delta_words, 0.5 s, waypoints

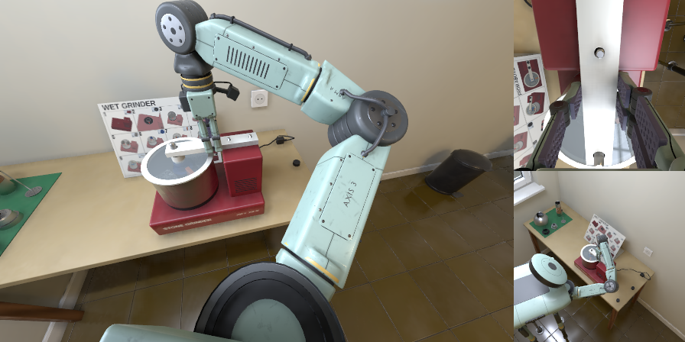R -124 293 389, 1 100 1, 22 0 -97, 39. Base. Head 8 47. Camera 1346, 0 73 68, 100 0 0

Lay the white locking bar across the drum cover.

R down 3 tipaway 0 close 12 B499500500 E505497
